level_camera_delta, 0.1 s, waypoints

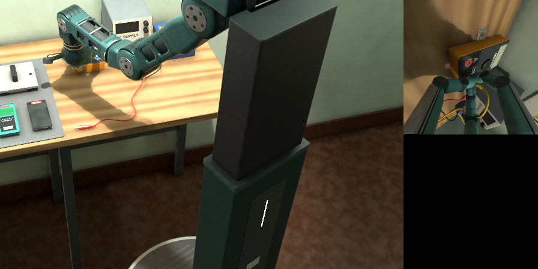R -266 1254 1602, 11 71 70, 14 -70 70, 0, tips 0 0 144, 9 5 150, -10 6 150. Base. Camera 1311, 5 70 71, 100 -8 0

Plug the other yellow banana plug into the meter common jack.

R500503499499500500521t500507495i472484478m528483478 B501500500
